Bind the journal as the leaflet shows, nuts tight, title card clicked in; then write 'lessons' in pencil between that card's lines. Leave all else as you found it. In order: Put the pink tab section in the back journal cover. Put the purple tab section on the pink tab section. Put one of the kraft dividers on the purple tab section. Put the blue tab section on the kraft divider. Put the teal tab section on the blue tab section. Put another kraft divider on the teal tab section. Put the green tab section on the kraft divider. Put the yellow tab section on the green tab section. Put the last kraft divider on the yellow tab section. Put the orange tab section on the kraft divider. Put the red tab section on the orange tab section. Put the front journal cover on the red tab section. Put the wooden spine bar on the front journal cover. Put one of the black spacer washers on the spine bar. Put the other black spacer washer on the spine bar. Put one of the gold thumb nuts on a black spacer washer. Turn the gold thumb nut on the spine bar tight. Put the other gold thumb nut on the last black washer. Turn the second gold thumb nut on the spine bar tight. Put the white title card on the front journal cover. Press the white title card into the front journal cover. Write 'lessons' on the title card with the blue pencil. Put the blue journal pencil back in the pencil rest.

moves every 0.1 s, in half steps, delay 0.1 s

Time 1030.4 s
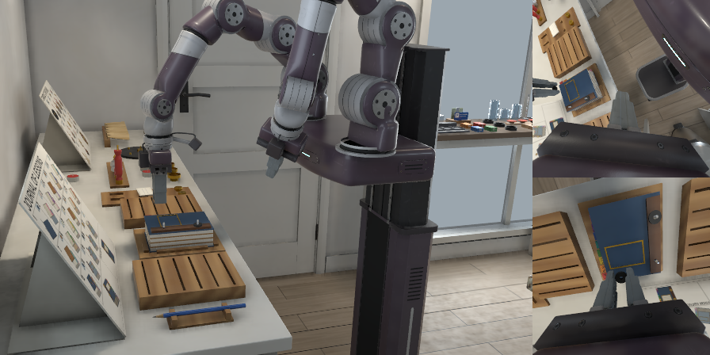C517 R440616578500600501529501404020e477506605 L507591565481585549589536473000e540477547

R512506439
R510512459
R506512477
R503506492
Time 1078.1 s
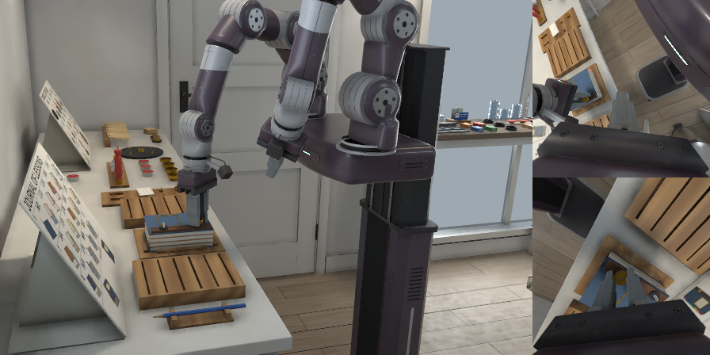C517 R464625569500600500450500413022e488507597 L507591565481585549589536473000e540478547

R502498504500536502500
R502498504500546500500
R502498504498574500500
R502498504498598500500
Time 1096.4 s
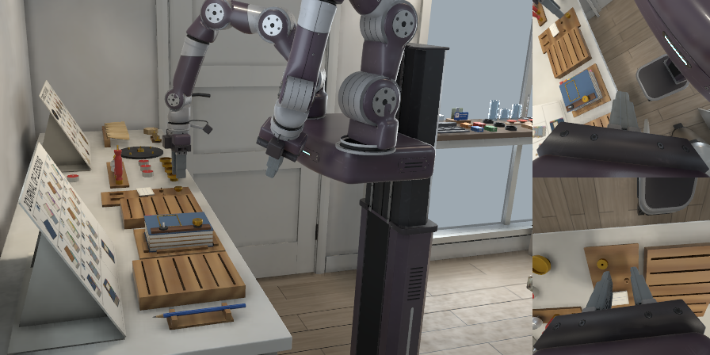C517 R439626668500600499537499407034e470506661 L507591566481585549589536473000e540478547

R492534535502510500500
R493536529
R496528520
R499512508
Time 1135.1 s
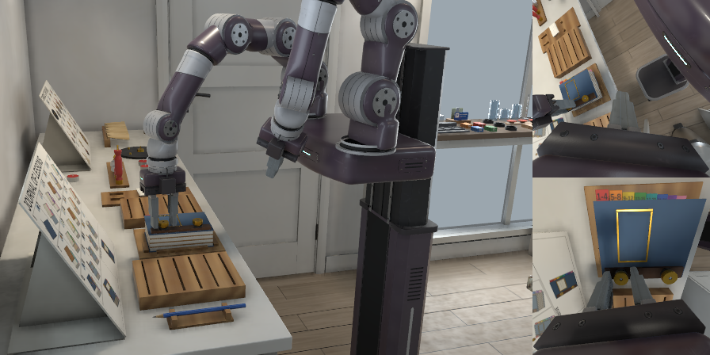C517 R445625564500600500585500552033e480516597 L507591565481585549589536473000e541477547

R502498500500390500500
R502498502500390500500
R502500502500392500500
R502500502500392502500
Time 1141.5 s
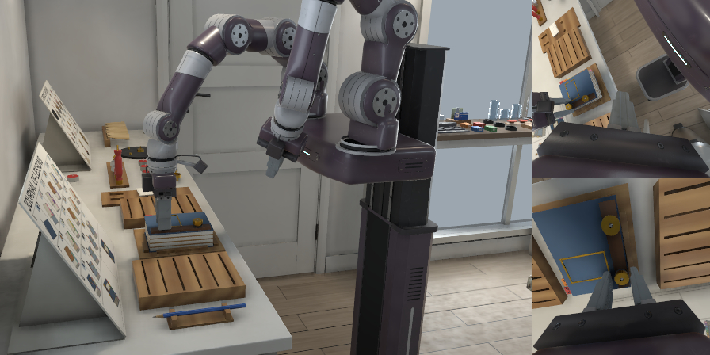C517 R445625564500600500539500408033e479516597 L507591565481585549589536473000e541477547

R502498502500392502500
R502498502500392500500
R502498502500392500500
R502500502500390502500
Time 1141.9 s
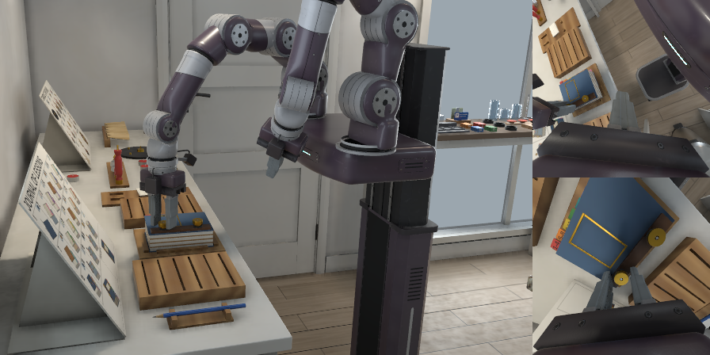C517 R445625564500600500593500464033e479516597 L507591565481585549589536473000e541477547

R502500502500390502500
R502498502502390502500
R500498502502390502500
R502498502500390500500
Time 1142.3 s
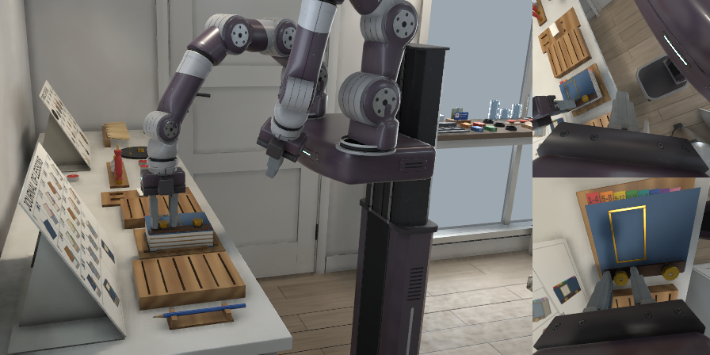C517 R445625564499600500590501544033e480516597 L507591565481585549589536473000e541477547

R502498502500392500500
R502498502500392502500
R502498502500392502500
R502498502500392500500
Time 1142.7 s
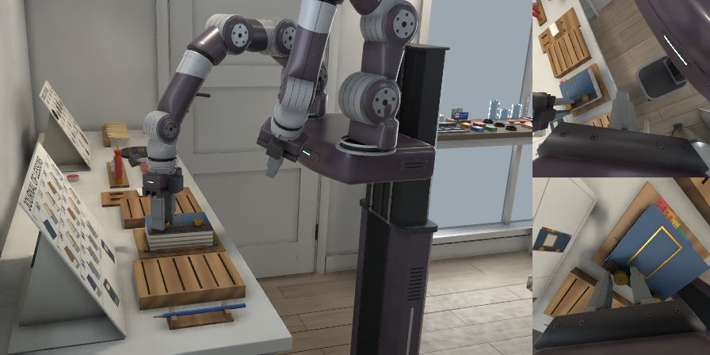C517 R445625564500600500531500595033e480516597 L507591565481585549589536473000e541477547

R500498500500390500500
R500498502500400502500
R502498502500438502500
hold
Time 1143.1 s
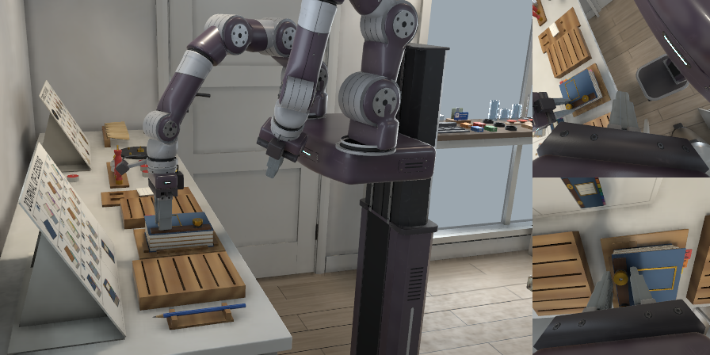C517 R445625564500600500458500591033e479516597 L507591565481585549589536473000e541477547

R502498502500498500500
hold
R500498502500500500475
hold
hold
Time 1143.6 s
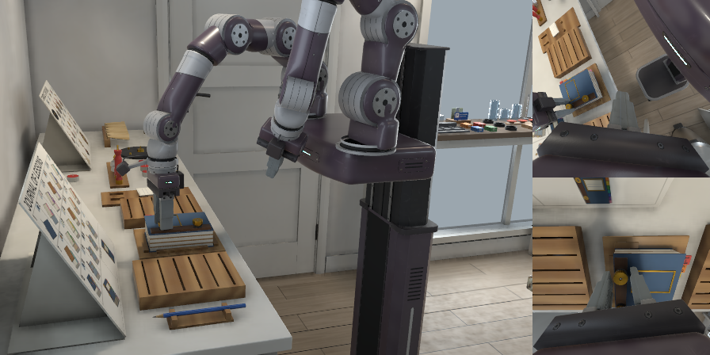C517 R445625564500600500455500589031e480516597 L507591565481585549589536473000e541477547

hold
R502498502500512500500
R502498502500550500500
R502498502498588500500
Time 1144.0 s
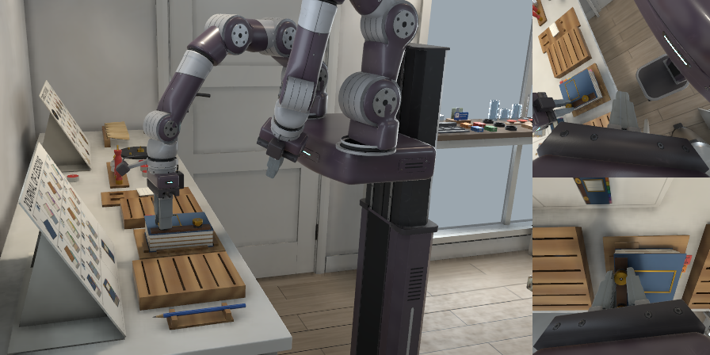C517 R445625563500600500458500591022e480516597 L507591565481585549589536473000e541477547

R502498502498606500500
R502498502498608498500
R502498502498610498500
R502498502498610500500
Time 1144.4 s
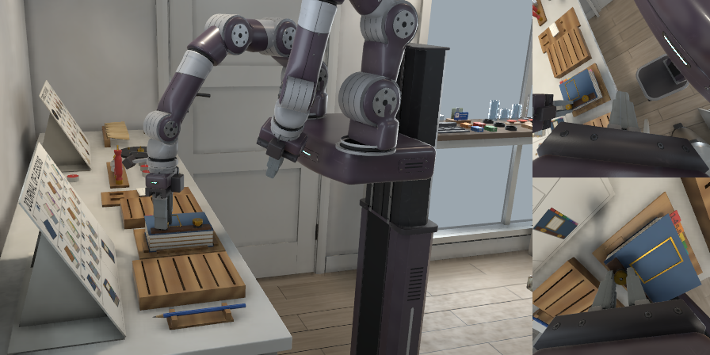C517 R445625563500600500528500596022e480516597 L507591565481585549589536473000e541477547

R502498502500610500500
R502498502498610500500
R502498504498608500500
R502498504498610500500
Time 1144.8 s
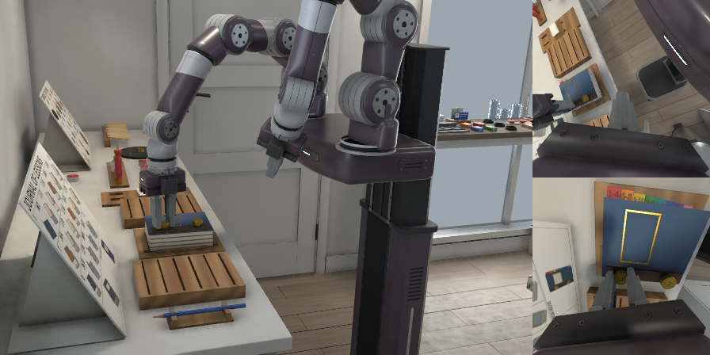C517 R445625563500600500589500546022e480516597 L507591565481585549589536473000e541477548

R502498504500608500500
R502498502500608498500
R502498502498608498500
R502498502498610498500
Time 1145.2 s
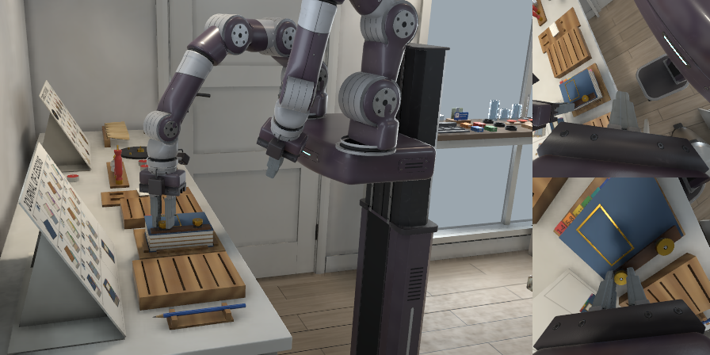C517 R445625563499600500595501468022e480516597 L507591565481585549589536473000e541477548

R502498502498610498500
R502498502498610498500
R502498502498608498500
R502498502498604498500
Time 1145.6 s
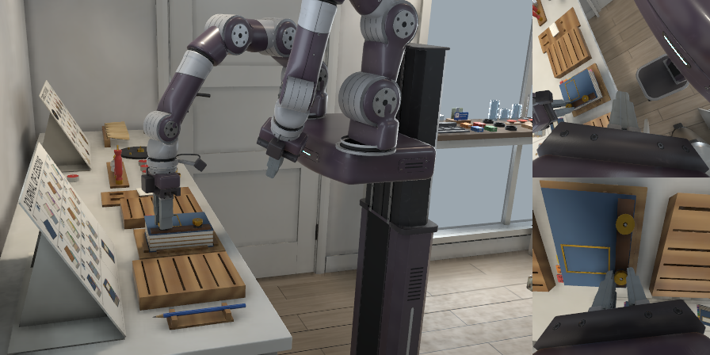C517 R445625563499600500542500409022e480516597 L507591565481585549589536473000e541477547

R502498502498578500500
R502498502498552500500
R502498502498538500500
R502498502498536500500
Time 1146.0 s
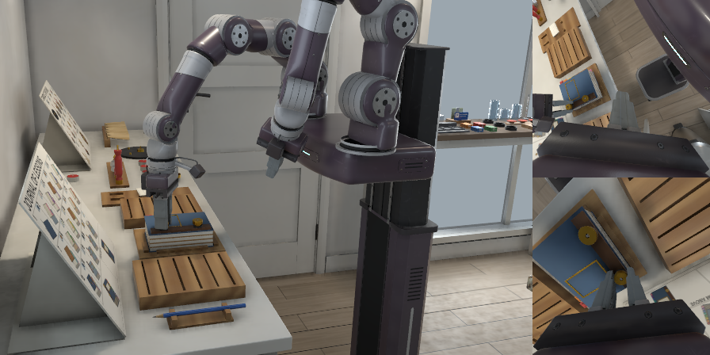C517 R445625563500600500484500401022e480516597 L507591565481585549589536473000e541477548

R502498502498536500500
R502498502498536500500
R502498502498536500500
R502498502498536500500
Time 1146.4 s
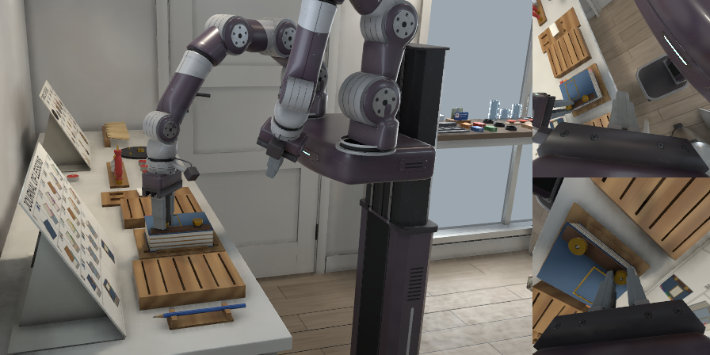C517 R445625563500600500458500409022e480516597 L507591565481585549589536473000e541477548

R502498502498536500500
R502498502498536500500
R502498502498536500500
R502498502500536500500
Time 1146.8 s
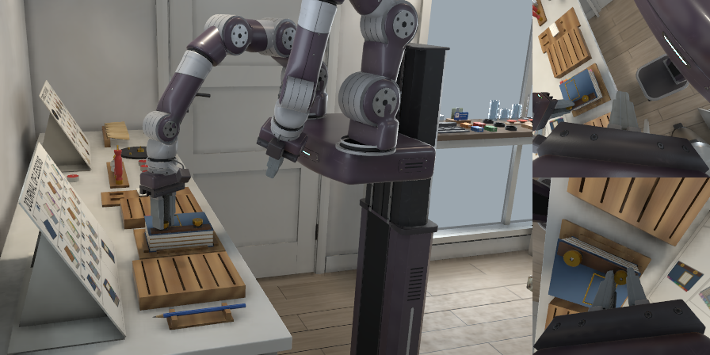C517 R445625563500600500435500424022e479516597 L507591565481585549589536473000e541477548

R502498502500536500500
R502498502500536500500
R502498502500536500500
R502498502500536500500
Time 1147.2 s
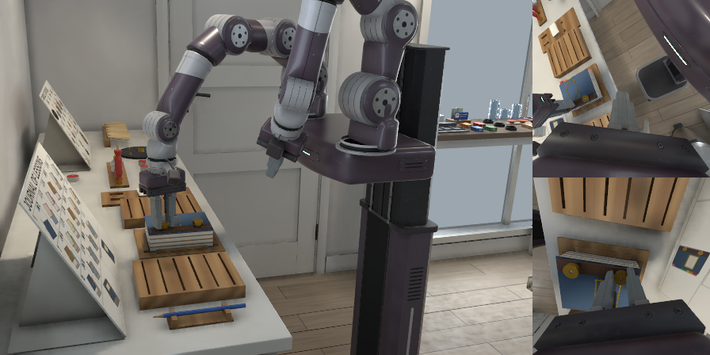C517 R445625563500600500417500444022e479516597 L507591565481585549589536473000e541477548

R502498502500536500500
R502498502500536500500
R502498502500536500500
R502498502500536500500
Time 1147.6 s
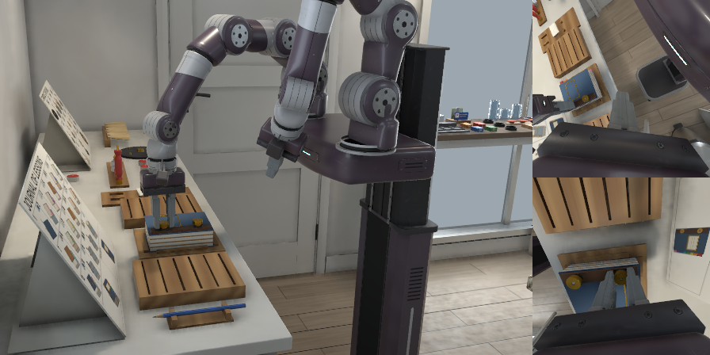C517 R445625563500600500405500468022e479516597 L507591565481585549589536473000e541477548

R502498502500536500500
R502498502500536500500
R502498502498536500500
R502498502498532500500
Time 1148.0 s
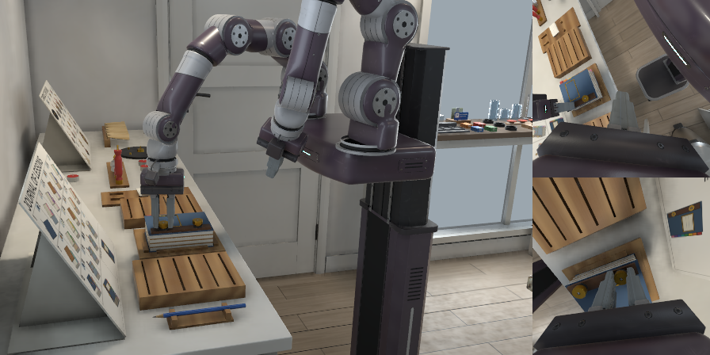C517 R445625563500600500400500494022e479516597 L507591565481585549589536473000e541477548

R502498502500520500500
hold
hold
R502498502500500500515
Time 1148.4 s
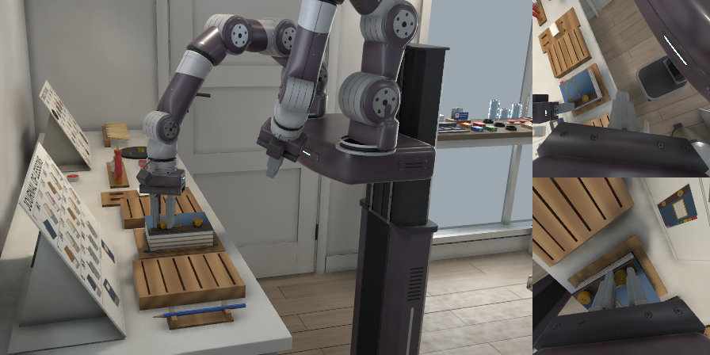C517 R445625563500600500400500510022e480516597 L507591565481585549589536473000e541477548

R502498502500500500511
hold
R502498502500472500500
R500498502500428500500
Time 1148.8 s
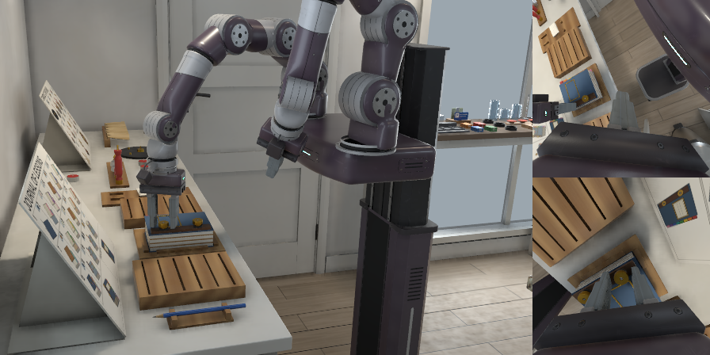C517 R445625564500600500400500510037e480516597 L507591565481585549589536473000e541477547

R500498502500400502500
R502500502500392502500
R502500502500392500500
R502498502500390500500
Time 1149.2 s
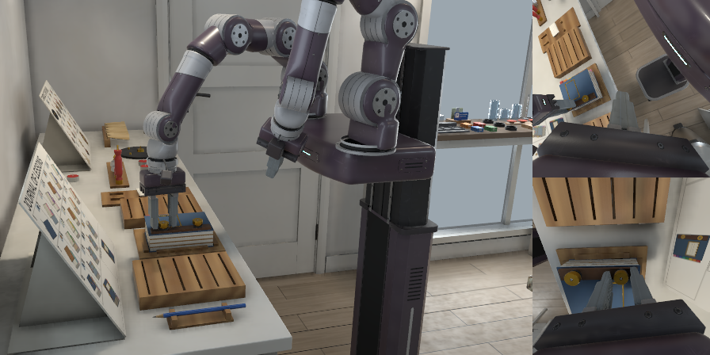C517 R445625564499600500415499448033e480516597 L507591565481585549589536473000e541477547

R502498502500390500500
R502498502502390502500
R502498502502392502500
R502498502500390500500
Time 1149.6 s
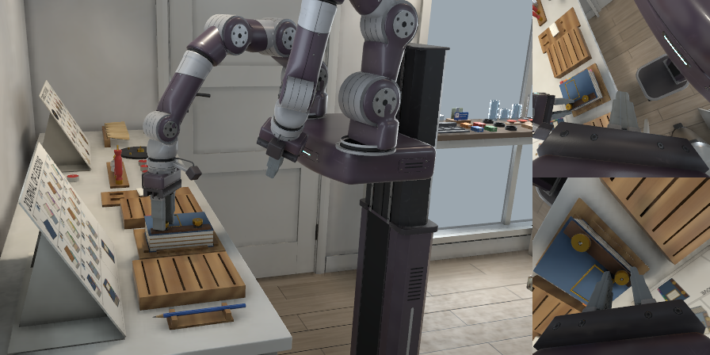C517 R445625564500600500479500402033e480516597 L507591565481585549589536473000e541477547

R502498502500390500500
R500498502500392500500
R502498502500392500500
R502498500500392502500
